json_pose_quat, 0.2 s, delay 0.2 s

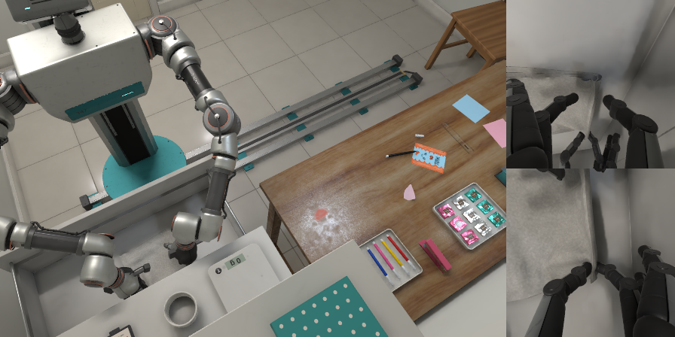R 684 -157 649, 17 26 -95, 99 -5 16, 0, tips 0 -5 146, 23 77 145, 0 11 148, -23 78 145. L 685 -14 650, 17 -27 -95, 99 4 17, 37, tips 0 28 145, 23 -99 133, 0 -26 146, -23 -102 130. Base. Camera 1050 36 1857, -42 25 -87, 50 87 1
{"right": {"position": [0.684, -0.157, 0.649], "rotation": [0.034, -0.707, -0.690, -0.154], "gripper": 0.000, "thumb": [0.000, -0.005, 0.146], "index": [0.023, 0.077, 0.145], "middle": [0.000, 0.011, 0.148], "ring": [-0.023, 0.078, 0.145]}, "left": {"position": [0.685, -0.014, 0.650], "rotation": [0.157, 0.691, 0.704, -0.037], "gripper": 0.037, "thumb": [0.000, 0.028, 0.145], "index": [0.023, -0.099, 0.133], "middle": [0.000, -0.026, 0.146], "ring": [-0.023, -0.102, 0.130]}, "base": [0.000, 0.000, 0.000]}

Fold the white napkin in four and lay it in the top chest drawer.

{"right": {"thumb": [0.000, 0.015, 0.135], "index": [0.023, 0.078, 0.145], "middle": [0.000, -0.020, 0.131], "ring": [-0.023, 0.077, 0.145]}, "left": {"position": [0.685, -0.014, 0.655], "gripper": 0.035, "thumb": [0.000, 0.027, 0.145], "index": [0.023, -0.102, 0.129], "middle": [0.000, -0.026, 0.147]}}
